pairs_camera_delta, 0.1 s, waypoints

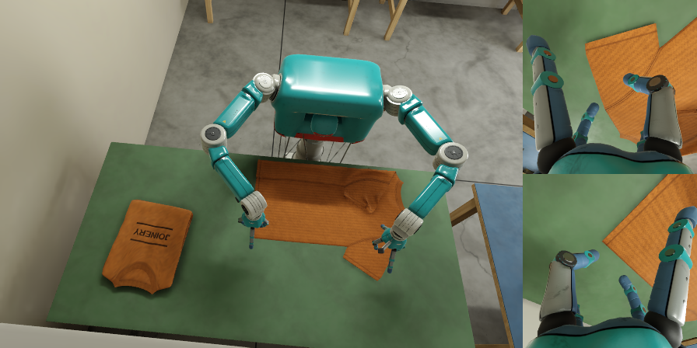R -31 199 1280, -2 46 89, 100 9 -2, 44, tips 0 -28 123, 94 0 111, 0 29 123, -90 0 114. L 474 285 1249, -5 59 80, -100 -10 1, 52, tips 0 33 123, 91 0 113, 0 -33 123, -91 0 113. Base. Camera 1353, 3 -47 -88

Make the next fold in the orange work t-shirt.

R: position x=+0 y=-3 z=+0 rotation rx=-0.2 ry=+0.0 rz=+0.0 grip=-1 thumb thumb_x=+0 thumb_y=+0 thumb_z=+0 index index_x=+4 index_y=+0 index_z=-4 middle middle_x=+0 middle_y=+0 middle_z=+0 ring ring_x=-4 ring_y=+0 ring_z=-3 | L: position x=+0 y=-3 z=+0 rotation rx=+0.5 ry=+0.1 rz=+0.0 grip=+1 thumb thumb_x=+0 thumb_y=+0 thumb_z=+1 index index_x=+4 index_y=+0 index_z=-3 middle middle_x=+0 middle_y=+0 middle_z=+0 ring ring_x=-4 ring_y=+0 ring_z=-4 | base forward=+17 left=+0 turn_left=+0.0
